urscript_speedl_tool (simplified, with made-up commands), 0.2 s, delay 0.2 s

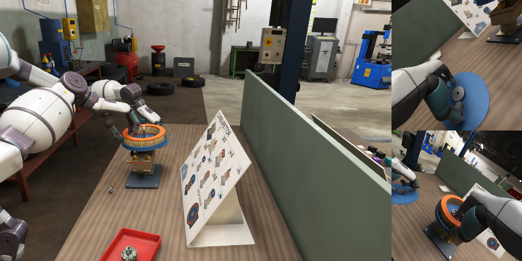R -246 398 916, 22 97 8, 91 -23 36, 14, tips 22 38 153, 29 71 155, 6 74 154. L -205 559 1253, 2 100 0, -94 2 33, 35, tips 23 -20 141, 23 -97 143, 9 -54 92. Base. Camera 578, 1 38 93, 100 -3 0

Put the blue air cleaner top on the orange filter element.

right: speedl(in_tool([0.000, -0.001, 0.005, 0.00, 0.00, 0.00]), a=5)
right: rq_move(220)
right: set_thumb([0.000, -0.011, 0.000])
right: set_index([0.000, 0.011, 0.000])
right: set_middle([0.000, 0.010, 0.000])
left: speedl(in_tool([-0.003, 0.003, 0.035, 0.00, 0.00, 0.00]), a=5)
left: rq_move(199)
left: set_thumb([0.003, -0.006, 0.003])
left: set_index([0.005, 0.013, 0.002])
left: set_middle([0.000, 0.000, 0.000])
set_base([0.000, 0.000, 0.00])
